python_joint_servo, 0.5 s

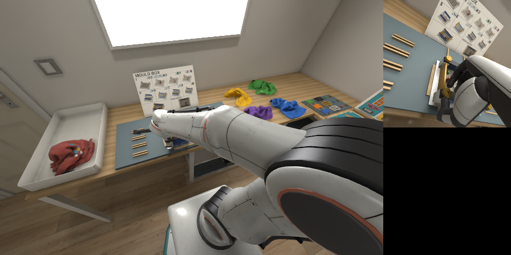R joints -21 -14 139 -52 38 59, 481 90 84, -1 -1 -100, 96 -28 -1, 16, tips 24 40 154, 24 93 157, 8 62 105, -14 57 94, -31 56 84. Torso joints 403. Base. Camera 15 130 669, 64 -23 -73, -34 -94 0
arm.servo_j([-0.362, -0.252, 2.423, -0.915, 0.667, 1.026])
arm.gripper.move(0.016)
arm.move_thumb(0.024, 0.040, 0.154)
arm.move_index(0.024, 0.093, 0.157)
arm.move_middle(0.008, 0.062, 0.105)
arm.move_ring(-0.014, 0.057, 0.094)
arm.move_little(-0.031, 0.056, 0.084)
torso.move(0.403)
base.move(0.000, 0.000, 0.000)

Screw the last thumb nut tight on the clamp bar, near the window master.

arm.servo_j([-0.205, -0.294, 2.460, -0.351, 0.401, 0.235])
arm.gripper.move(0.015)
arm.move_thumb(0.024, 0.041, 0.154)
arm.move_index(0.024, 0.092, 0.157)
arm.move_ring(-0.014, 0.057, 0.093)
arm.move_little(-0.030, 0.055, 0.085)
